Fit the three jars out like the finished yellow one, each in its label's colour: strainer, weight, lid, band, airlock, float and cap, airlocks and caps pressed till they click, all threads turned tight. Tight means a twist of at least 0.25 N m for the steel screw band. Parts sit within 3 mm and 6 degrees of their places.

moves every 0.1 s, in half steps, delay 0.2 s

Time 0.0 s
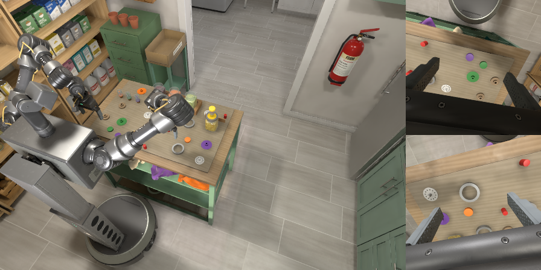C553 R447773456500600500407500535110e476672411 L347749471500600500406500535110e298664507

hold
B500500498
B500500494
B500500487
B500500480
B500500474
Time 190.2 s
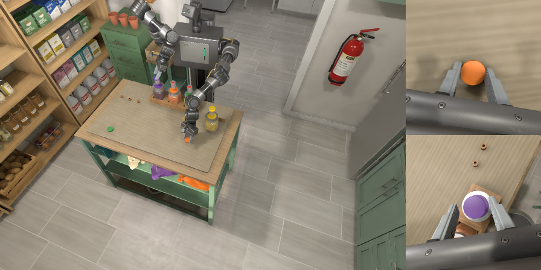C553 R416771581454587486471500596052e405673616 L472826484482596481426500568040e524741544

R430540434500488497500e444538469 L497486500
R423552427500486497500e442546463 L497470505
R422556425500484497500e439552463 L494450529
R420556426500484497500 L487438559
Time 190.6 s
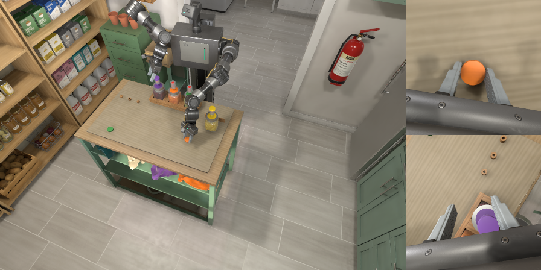C553 R407771572457589483464500593060e395676616 L472825484482596481426500568040e524740544

R420556426500486497500 L480432581
R420558426500486497500 L476430592
R418558423500484497500e435574471 L475428599
R420558423500484497500e438578474 L476430600
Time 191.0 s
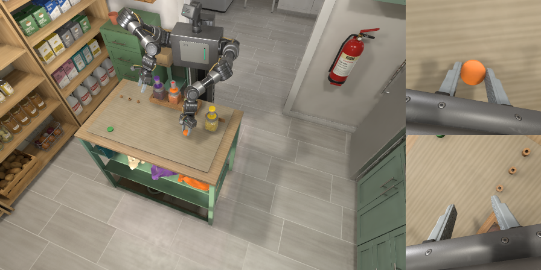C553 R391782557461590480454500589060e383687609 L470814494482596480426500567040e529729545

R420558426500486497500e441584475 L475430599
R420558423499486498500e445590476 L474428602
R420556423499484498500e453588477 L474428602
R420556423500484497500e463590476 L476432600502502499500
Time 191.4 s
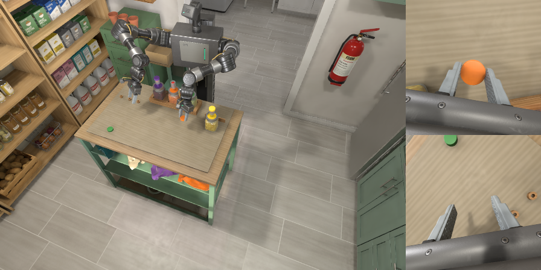C553 R375793542465591478446499584060e371702603 L465800513482596480426500568040e533717549

R420556423500484497500e474588473 L475430599
R422558425500486497500e487586469 L475430599
R420558423500486500500e503584463 L473428603
R424556425500486500500e520584456 L474432602
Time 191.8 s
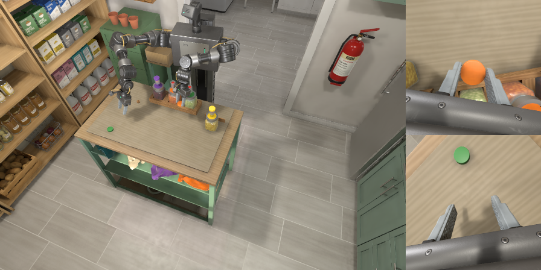C553 R358805527469592476437499578060e363720598 L460786533482596480427500568040e532706554

R431550433500486497500e535576451 L475430599
R442542442500488497500e546570452 L475434596
R460528458e541556462 L478444585
R479516473498496501500e533540474 L482462571502502499500e481462543
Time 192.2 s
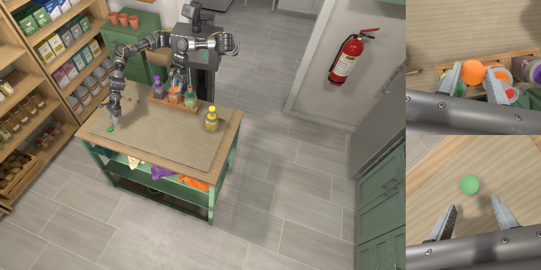C553 R343816513473593475430499572060e367736590 L455772552482596480427500568040e528695563

R493506485e516520488 L489490549e486472533
R498502494498498501500e505508496 L494514529e490488516
L498520513e494502500
L498514501e497504497
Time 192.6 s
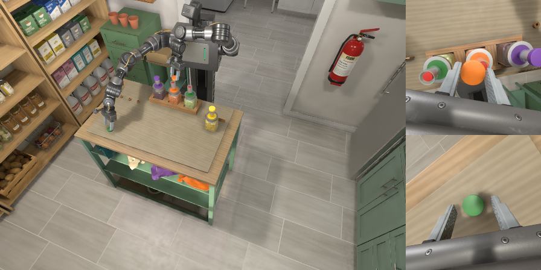C553 R337820507474593473428500569060e374745584 L451764567482596480427501569040e524687572

hold
hold
hold
hold
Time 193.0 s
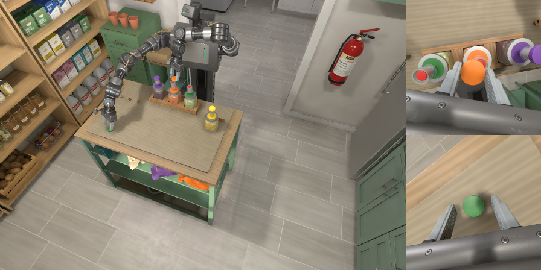C553 R337820507474593473427500569060e373745584 L451767568482597481427500569040e523687572

hold
L498502501
L494506502
L490510506
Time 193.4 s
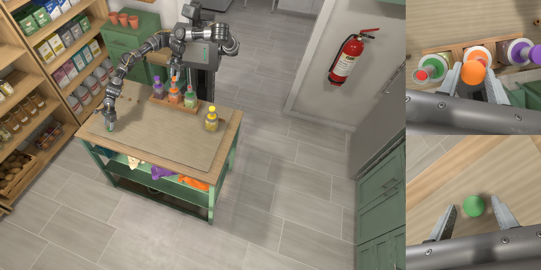C553 R337820507474593473427500569060e373745584 L451767568482597481428500569040e523687572

L487512506
L485514505
L485516505
L487516503
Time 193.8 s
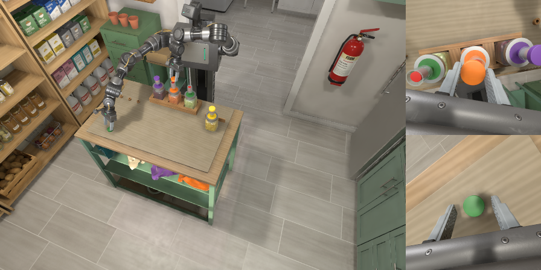C553 R337820507474593473427500569060e373745584 L448770569483597481428500569040e520689572

L491514502
L497514503
L501514502
L500514500
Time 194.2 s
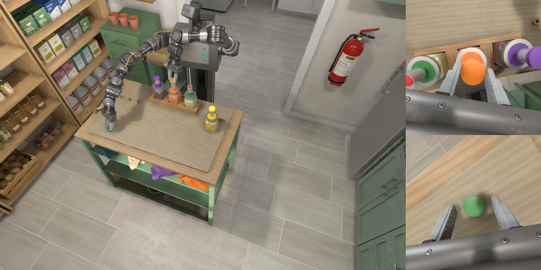C553 R337820507474593473427500569060e373745584 L446773570482597481427500569040e518690571

L500514500
L500514500
L500514500
L500510500
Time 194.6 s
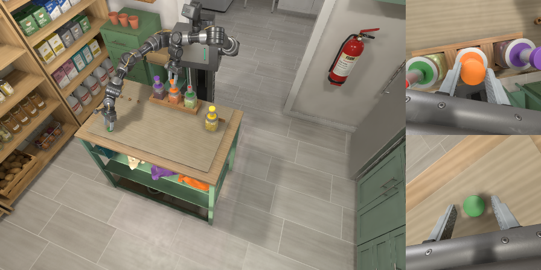C553 R337820507474593473427500569060e373745584 L446775570482597481427500569040e517691570

hold
hold
L500510500500500500490
L500518500
L499522498
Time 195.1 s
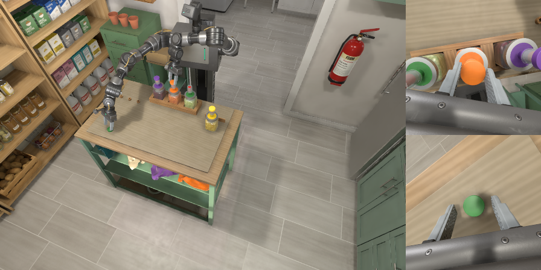C553 R337820507474593473427500569060e373745584 L446776570482597481427500569040e517692569

L499526498
L499526498
hold
L499516498
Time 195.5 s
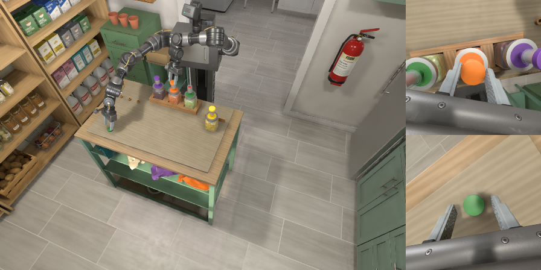C553 R337819507474593473427500569060e373745584 L446777570481596480427500569040e517693569

L500506500
L500500500
L501496502
L501494502
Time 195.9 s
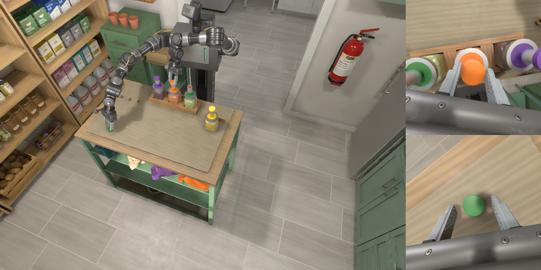C553 R337820507474593473427500569060e373745584 L446777570482596480427500569040e517693569

hold
hold
R503514500 L501498502
R503528500 L501500502500500500512
R503534500
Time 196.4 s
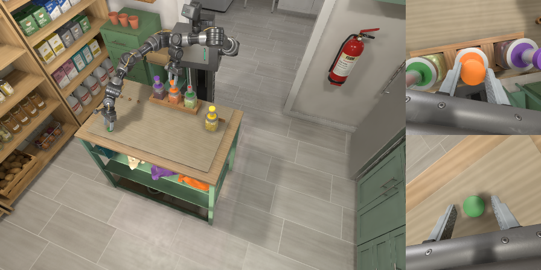C553 R337820507474593473427500569060e373745584 L446777570482597481428500569040e517693569

R500528500
R500516500
R500506500500500500476 L500498500
L500484500
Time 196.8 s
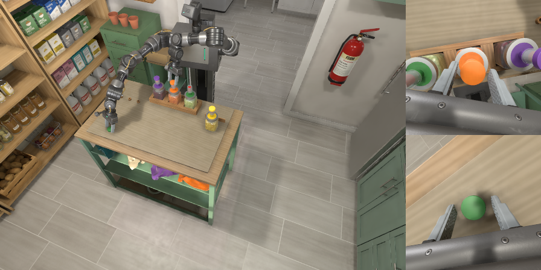C553 R337826507474593473427500569060e374749583 L446777570482597481428500569052e517693569

L503468500
L512446492502500499500
L524436482505500496500
L548450461506500495500
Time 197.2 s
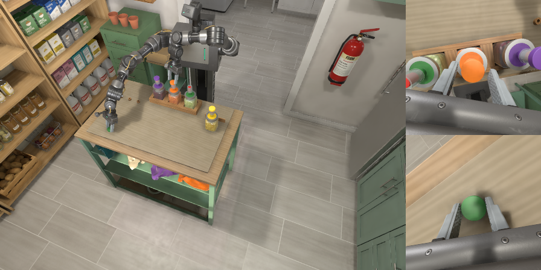C553 R337826506474593473427500569040e374749583 L447773570482597481428500569052e518691570

R503496500 L571476441508500493500
R504484499 L586496425508500493500e574500475
R508470501 L592502420508500493500
R529460512 L595504420508500491500
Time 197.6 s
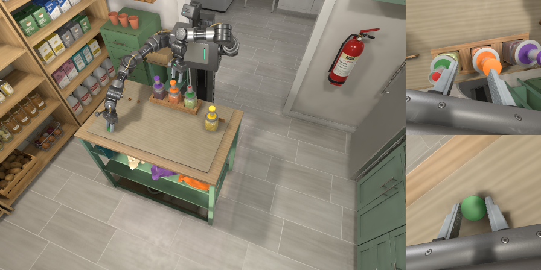C553 R337826507474593473427500569040e374749583 L457764561486598485428500569052e527688570

R555456524 L595504423508500491500
R583454534 L593504422508500491500
R599454538 L595506420508498493500e553500497
R609454540 L595506420508498493500e541492507
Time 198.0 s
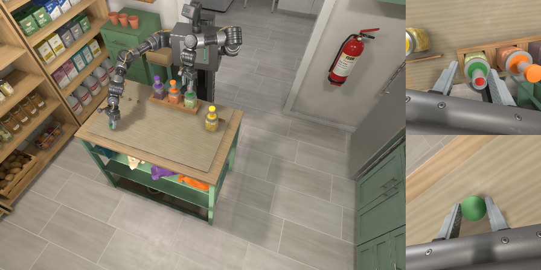C553 R347817510474592472427500569040e368739589 L478765543492599492428500569052e544690564

R612454541 L596504419506500492500e531494505
R608456542e511454506 L590502424506500492500e519502497
R609456540e526444499 L582504429506500492500
R609458540e537436497 L563504445505500493500
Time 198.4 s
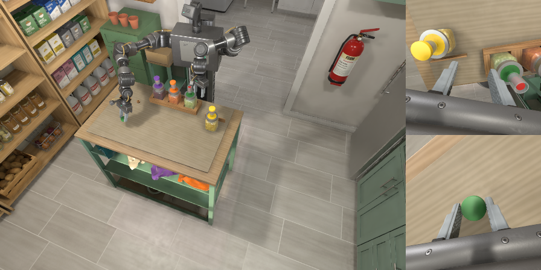C553 R366809517474592472427500569040e366732592 L495766529496600496427500569052e551689565

R610456542e551422498 L545502461
R609456543e558422497 L525500481500500497500
R610454545e567424498 L512498492
R609456543e570432498
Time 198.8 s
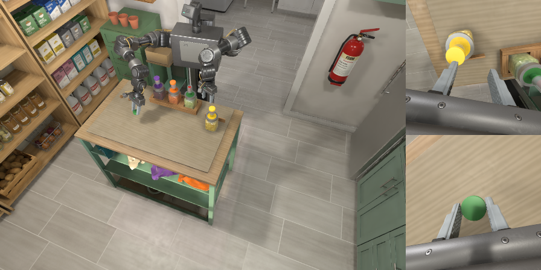C553 R387800525474592472427500569040e372719592 L506767518499600500427500569052e552690564

R608456542e571440499 L500500500500500500500
R609456540e578438504
R610456542e581442504 L500500500
R610456542e582446506
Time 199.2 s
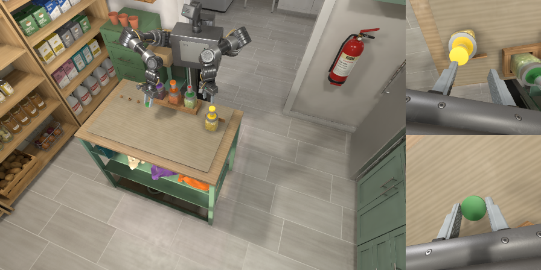C553 R409791533474592472427500569040e385705592 L507767518500600500428500569052e552690564

R608456542e587444515
R608456542e591448519
R608456542e585458519
R609456540e582466519
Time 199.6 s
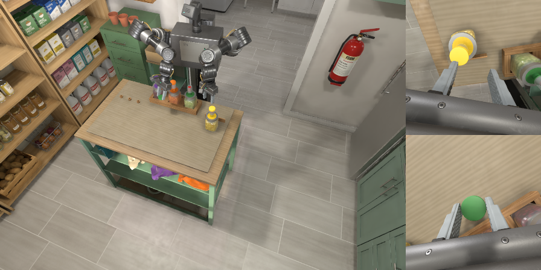C553 R433781542474592473427500569040e407691594 L507767518500600500427500569052e552690564

R608456539e591460532
R605456539e592462539
R598458537e583470534
R583466531e563482524
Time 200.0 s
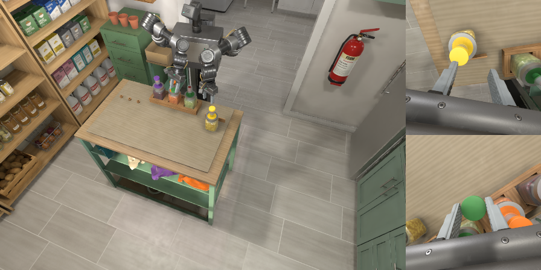C553 R455772550474593473427500569040e425683600 L507767518500600500427500569052e552690564

R562476523e547490517
R535488512
R514494504
hold
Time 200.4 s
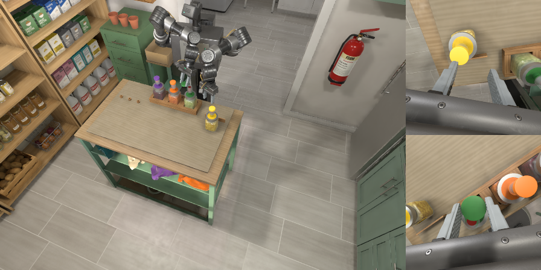C553 R468767555474593473427500569040e435681604 L507767518500600500427500569052e552690564

R501498502
hold
hold
hold
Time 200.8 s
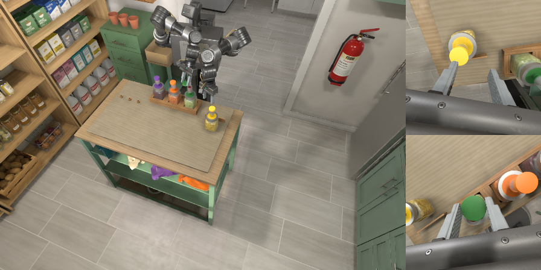C553 R469767556474593473427500569040e436681604 L507767518500600500427500569052e552690564

R501504502
R505508503
R514512507
R519512510
R522514510 L500500500
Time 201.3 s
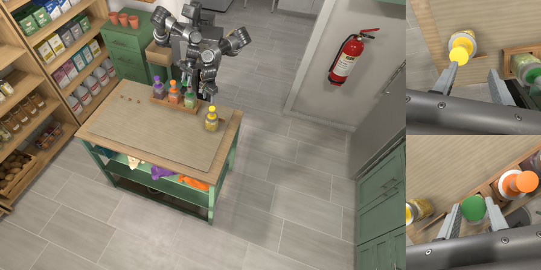C553 R469767556474593473427500569040e436681604 L507767518500600500427500569052e552690564

R521516509
R517516507
R511516506
R505516503
